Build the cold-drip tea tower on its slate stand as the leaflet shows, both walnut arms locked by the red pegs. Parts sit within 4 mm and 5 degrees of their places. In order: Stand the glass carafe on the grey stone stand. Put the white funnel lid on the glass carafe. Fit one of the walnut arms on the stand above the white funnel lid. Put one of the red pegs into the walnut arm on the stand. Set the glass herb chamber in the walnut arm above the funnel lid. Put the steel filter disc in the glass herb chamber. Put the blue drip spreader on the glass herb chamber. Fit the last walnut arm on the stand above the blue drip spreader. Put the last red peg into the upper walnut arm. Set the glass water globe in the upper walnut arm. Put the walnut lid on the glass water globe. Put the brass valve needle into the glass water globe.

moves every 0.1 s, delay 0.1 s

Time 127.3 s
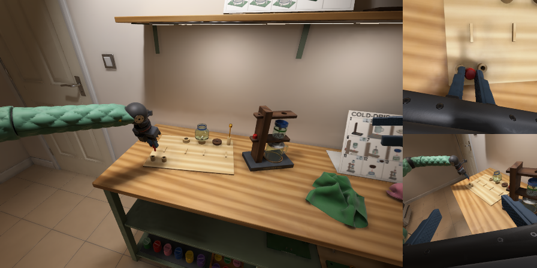C531 R600552338420528552556507582110e676627228 L445625428514594531592500460019e338553334

L552470495500516500500e527486529
L552471495500515500500e530485530
L552472495500514500500e533485531
L553472496500513499500e534486530
L552473496500513499500e537485530
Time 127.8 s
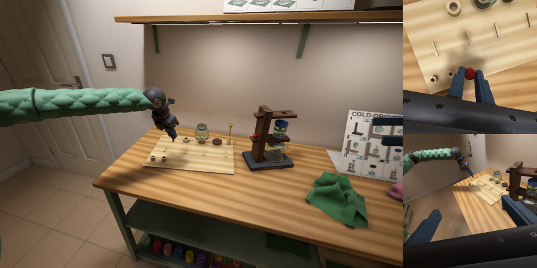C531 R600552338420528552556507582110e676627227 L469611427521594527578500437019e350545347

L553474496500513500500
L552474497500513500500
L552474497500512500500
L551474496501512499500
L552474496501513499500e544487525
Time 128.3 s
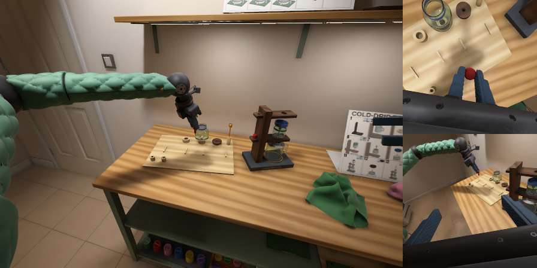C531 R600552337420528552556507582110e675627227 L496598425526594521562500422019e367538359

L552475497500514500500e545487524
L551474498500514500500e547489523
L552474498500514499500e549491522
L550475498501514499500
L550475498501515499500
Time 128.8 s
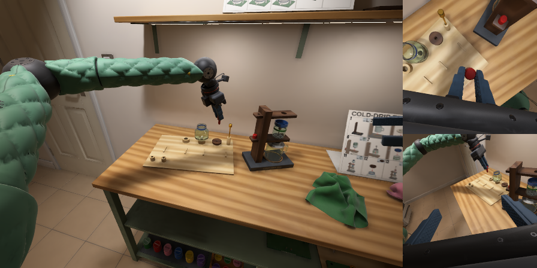C531 R600552337420528552556507582110e675627227 L523586424531594514541500409019e388531370

L550476498500515500500
L550476499500515500500
L549477499500514500500e554495514
L541481500500509499500e546495510
L531486500501505499500
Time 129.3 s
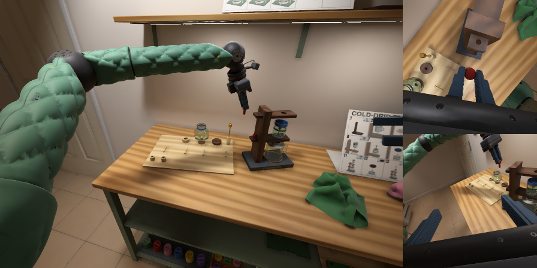C531 R600552337420528552556507582110e675627227 L549574424533594505516500401019e411527377

L515492500
hold
hold
hold
hold
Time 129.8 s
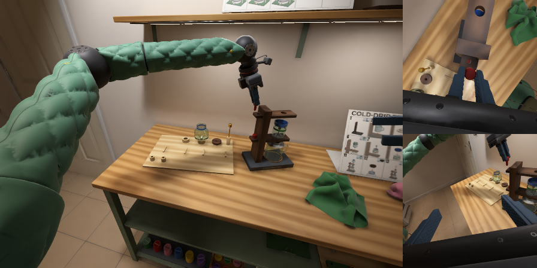C531 R599552337420528552556507582110e675627227 L557571424534594504512500401019e419525379

hold
hold
L498499500
hold
hold
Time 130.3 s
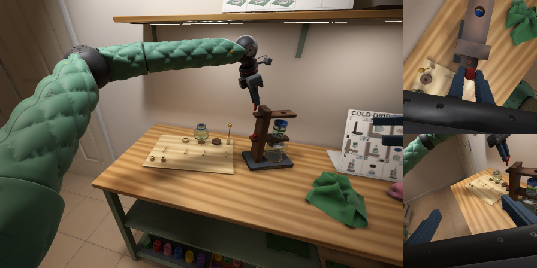C531 R600552337420528552556507582110e675627227 L557571424534594504512500401019e419526379

hold
hold
L507501500499500501500
L514503501
L513507501
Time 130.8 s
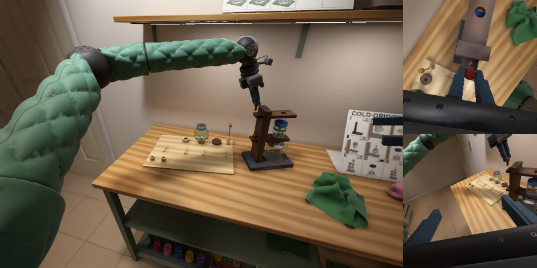C531 R600552337420528552556507582110e675627227 L559571425534594504512500401019e420526379

L505509501
L499510500
L497509499
L498505499
hold
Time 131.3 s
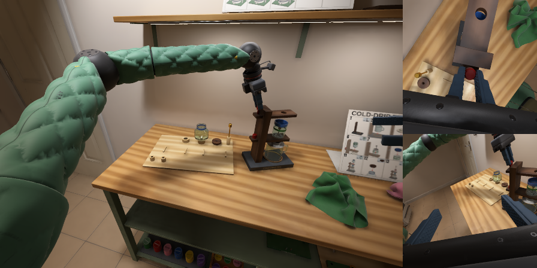C531 R599552337420528552556507582110e675627227 L562576425534594504512500401019e423528380

hold
hold
L498498499
hold
L497498499
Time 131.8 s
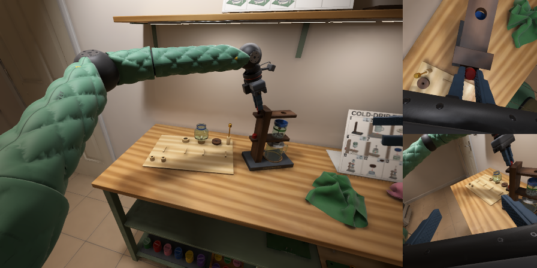C531 R600552337420528552556507582110e675627227 L562577425533594504512500401019e423528380

L497498499
hold
hold
L498504499
L498509499
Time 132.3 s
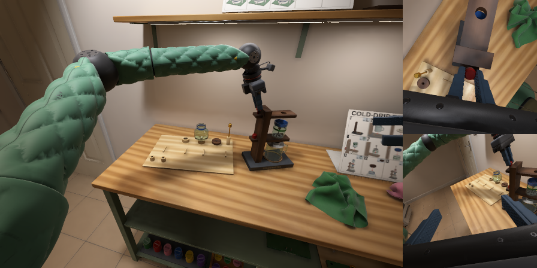C531 R600552337420528552556507582110e675627227 L561577425534594504512500401019e423528380

L498511499
L498508499
L498505499
L498502499500500500515
hold
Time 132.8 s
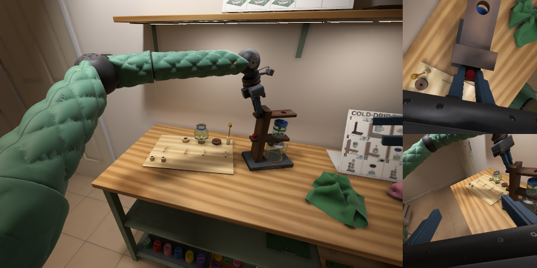C531 R600552337420528552556507582110e675627227 L561581425534594504512500401019e423531380

hold
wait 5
L499498499
hold
hold
L495488499
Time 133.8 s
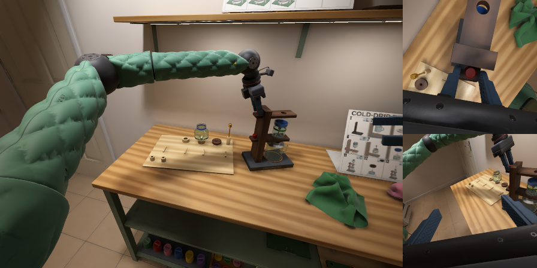C531 R600552337420528552556507582110e675627227 L562581425534594504512500401034e423531381

L490479499
L481480503501498499500
L473491508501495499500e484499497
L465503514500489497500e475505496
L461513518501484495540e469510495
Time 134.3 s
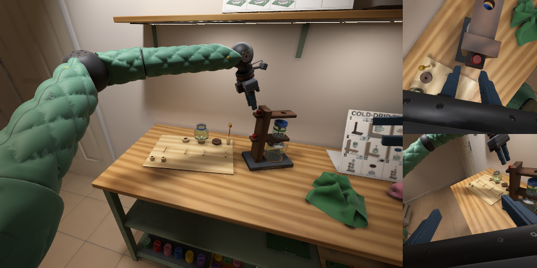C531 R599552337420528552556507582110e675627227 L553576427534594506517500401034e417528379

L456522521501481494540e464516494
L454524523502481494540e464516493
L452528524502481495540e465518492
L453529523503481495540e469517492
L453530524503481495529
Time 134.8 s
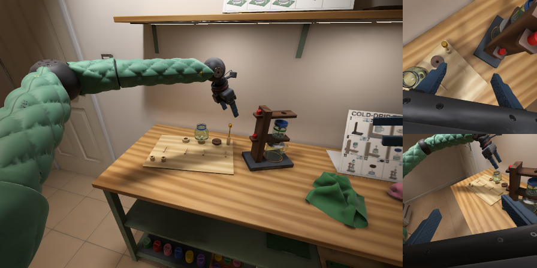C531 R600552337420528552556507582110e675627227 L532588439539590521547500412091e397533374

L454529523504482495500
L453530523504482496500
L452530523504481496500e475517490
L453528523504481496500e479515491
L454529521504483497500e482516492
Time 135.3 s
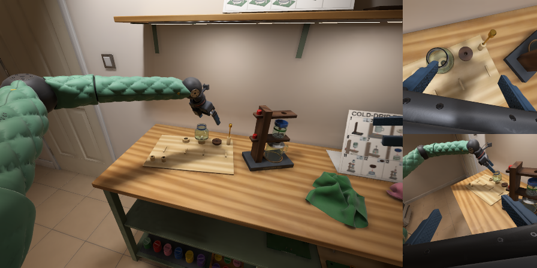C531 R600552337420528552556507582110e675627227 L508604451536585539574500432110e380542368

L461524517503488498500e487513494
L470518513502493499500
L484507506
L493503501
hold
